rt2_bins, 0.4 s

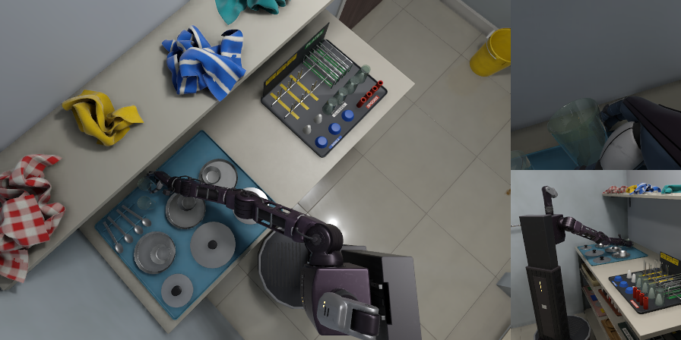R 729 -384 37, 79 35 -50, 41 -91 0, 45, tips 13 9 105, 20 66 105, 5 67 105, -8 33 56, -18 32 50. Base. Camera 281 -178 1290, 0 -21 -98, -100 0 0

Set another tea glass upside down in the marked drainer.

0 128 128 128 128 128 128 164 128 128 128 128 129 128 128 124 128 128 128 128 128 128 128 128 128 128
